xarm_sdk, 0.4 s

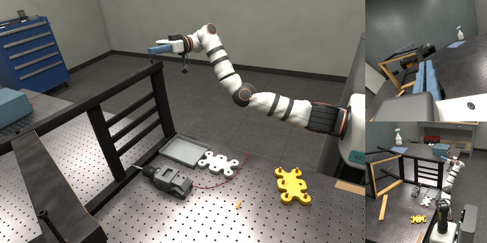R 241 -707 370, 93 -36 10, -34 -93 -15, 3. Camera 876 -182 627, -68 -47 -56, -51 86 -10
arm.set_servo_cartesian([241.4, -706.8, 369.6, -55.9, -79.3, -144.8])
arm.set_gripper_position(25)

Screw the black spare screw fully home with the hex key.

arm.set_servo_cartesian([240.4, -705.9, 367.5, -67.3, -80.5, -135.5])
arm.set_gripper_position(0)
